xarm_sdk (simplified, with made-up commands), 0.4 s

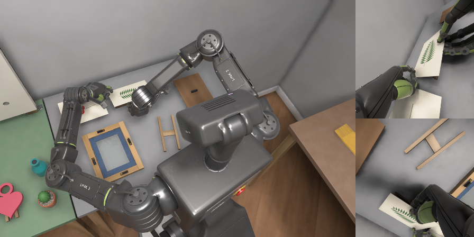R 495 -33 851, 85 -17 -50, -49 10 -87, 0, tips 15 39 124, 21 50 125, 4 51 124, -13 51 122, -28 49 109. L 591 89 812, 4 -4 -100, -54 84 -5, 0, tips 33 -78 95, 29 -109 121, 5 -40 64, -10 -38 58, -22 -37 55. Base. Camera -121 298 1908, 36 -34 -87, -58 -81 8
right.set_servo_cartesian([495.4, -32.8, 850.6, -119.8, 0.1, -101.2])
right.set_gripper_position(0)
right.move_thumb(14.9, 38.9, 123.9)
right.move_index(21.3, 49.9, 125.5)
right.move_middle(4.0, 51.2, 124.3)
right.move_ring(-12.9, 50.9, 122.1)
right.move_little(-27.7, 49.3, 109.2)
left.set_servo_cartesian([591.4, 89.1, 812.4, -177.0, 0.5, -146.9])
left.set_gripper_position(0)
left.move_thumb(32.6, -77.7, 94.7)
left.move_index(28.9, -108.7, 121.1)
left.move_middle(5.3, -40.1, 63.7)
left.move_ring(-10.0, -37.5, 58.5)
left.move_little(-22.1, -37.5, 54.6)
base.move(0.0, 0.0, 0.0)

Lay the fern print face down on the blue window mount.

right.set_servo_cartesian([495.6, -33.0, 850.6, -119.8, 0.2, -101.3])
right.move_thumb(16.8, 54.4, 117.9)
right.move_index(20.1, 40.4, 121.7)
right.move_middle(4.7, 49.1, 123.2)
right.move_ring(-12.0, 48.1, 121.1)
right.move_little(-27.9, 48.4, 108.9)
left.set_servo_cartesian([591.6, 89.5, 825.2, -177.1, 0.5, -147.0])
left.move_thumb(32.5, -77.7, 94.6)
left.move_index(27.9, -108.8, 121.9)
left.move_middle(5.3, -40.1, 63.8)
left.move_ring(-10.0, -37.6, 58.4)
left.move_little(-21.6, -37.9, 54.9)
base.move(0.0, 0.1, 0.0)
